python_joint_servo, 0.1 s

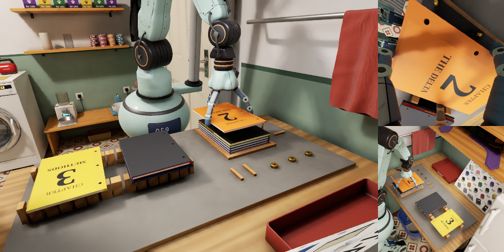R joints -23 8 134 -5 31 27, 284 134 97, -2 1 -100, 100 1 -2, 142, tips 0 -87 143, 81 45 140, -80 45 141. Torso joints 257. Base. Camera 884 -243 363, -84 36 -40, 41 91 -4
arm.servo_j([-0.407, 0.142, 2.335, -0.089, 0.545, 0.468])
arm.gripper.move(0.142)
arm.move_thumb(0.000, -0.087, 0.143)
arm.move_index(0.081, 0.045, 0.140)
arm.move_middle(-0.080, 0.045, 0.141)
torso.move(0.257)
base.move(0.000, 0.000, 0.000)

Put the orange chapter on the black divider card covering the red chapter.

arm.servo_j([-0.258, 0.118, 2.355, -0.055, 0.541, 0.297])
arm.move_thumb(0.000, -0.076, 0.147)
arm.move_index(0.058, 0.036, 0.149)
arm.move_middle(-0.058, 0.035, 0.149)
